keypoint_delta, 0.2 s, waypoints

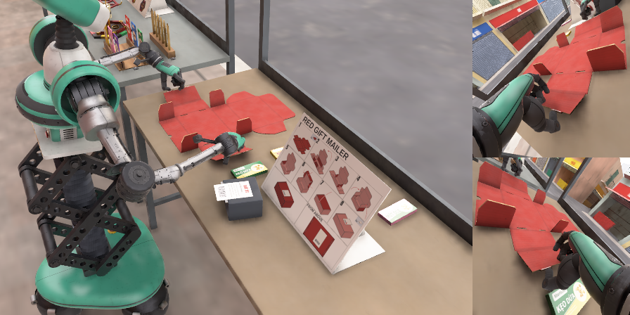R -33 1071 1414, -4 96 29, 23 -27 94, 27, tips 14 18 106, 16 75 107, 6 44 74, -10 41 66, -21 39 60. L -269 1070 1866, 21 96 -21, -90 27 35, 26, tips 14 -18 106, 16 -75 107, 6 -44 75, -10 -40 66, -21 -39 59. Base. Camera 1111, 0 61 79, 100 0 0

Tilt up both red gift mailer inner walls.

R494489511496498511495499502t507503499i500500500m500500500r501500500l500500499 L507489490504498491496499495t508498499i500500500m500501500r500500500l500500500 B500500500
